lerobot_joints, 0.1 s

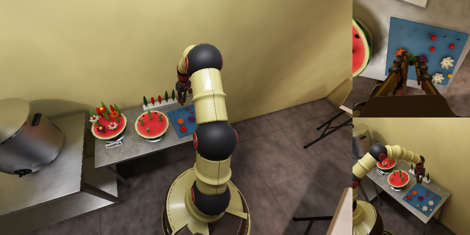R joints 31 27 26 79 0 46 -29, 590 -332 199, 1 -1 -100, -2 -100 1, 14. Torso joints 299. Camera 38 142 983, 47 -36 -80, -60 -80 0
{"j1.pos": 30.6, "j2.pos": 27.3, "j3.pos": 26.3, "j4.pos": 78.9, "j5.pos": -0.5, "j6.pos": 46.3, "j7.pos": -29.1, "grip.pos": 11, "t1.pos": 299.4}

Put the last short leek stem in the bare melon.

{"j1.pos": 27.1, "j2.pos": 22.5, "j3.pos": 27.4, "j4.pos": 83.5, "j5.pos": 0.3, "j6.pos": 45.9, "j7.pos": -21.9, "grip.pos": 0, "t1.pos": 299.4}
